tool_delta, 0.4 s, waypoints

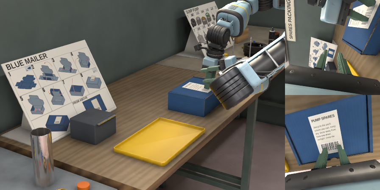R 269 564 1667, -12 99 7, 50 0 86, 30. L 232 484 1532, -83 26 49, 23 96 -13, 30. Base. Camera 1436, 0 34 94, 100 0 0

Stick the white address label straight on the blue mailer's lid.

R530557439501501500540 L500499500500501500500 B500500500
